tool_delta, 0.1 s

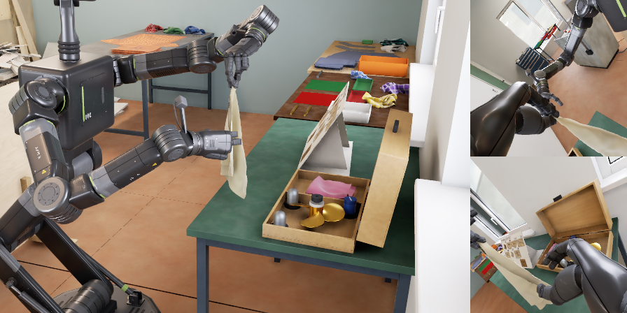R -28 475 1380, 9 30 95, 100 0 -10, 35, tips 15 22 125, 23 72 125, 6 72 125, -10 40 66, -21 39 60. L 5 353 1510, -3 96 -27, 66 22 72, 0, tips 15 -43 125, 26 -49 125, 8 -50 126, -10 -43 56, -22 -42 51. Base. Camera 1556, 1 36 93, 100 -2 0

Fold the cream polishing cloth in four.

R500500500500500500499t500500500m500500500r500500500l500500500 L502499500500497511500t502481492i495510495m497509494r500500500l501501501
